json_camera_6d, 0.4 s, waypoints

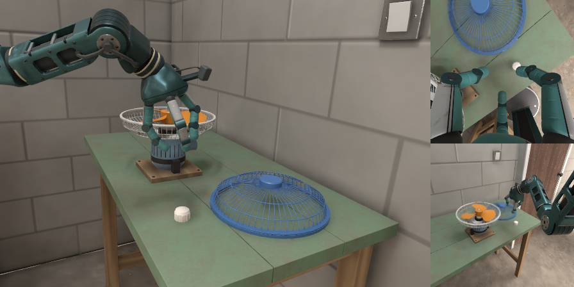R -71 -6 657, 28 92 28, -63 40 -67, 58, tips 0 -37 152, 32 19 152, -32 19 152. Base. Camera 336, 5 -96 -28
{"arm": {"position": [-0.071, -0.006, 0.657], "rotation": [0.725, -0.011, -0.688, -0.628, 0.400, -0.668], "gripper": 0.058, "thumb": [0.000, -0.037, 0.152], "index": [0.032, 0.019, 0.152], "middle": [-0.032, 0.019, 0.152]}, "base": [0.000, 0.000, 0.000]}

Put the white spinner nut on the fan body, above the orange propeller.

{"arm": {"position": [-0.065, 0.087, 0.640], "rotation": [0.732, -0.040, -0.680, -0.616, 0.389, -0.685], "gripper": 0.058, "thumb": [0.000, -0.037, 0.152], "index": [0.032, 0.019, 0.152], "middle": [-0.032, 0.019, 0.152]}, "base": [0.000, 0.000, 0.000]}
